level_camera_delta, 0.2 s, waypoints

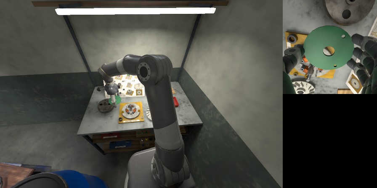R -229 604 545, -1 100 3, -22 -3 98, 101, tips 0 -65 175, 30 52 178, 0 60 178, -30 52 178. Camera 752, 0 70 71, 100 0 0

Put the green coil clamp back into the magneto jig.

R547493488499500500486t500520500i500488499m500489500r500488499
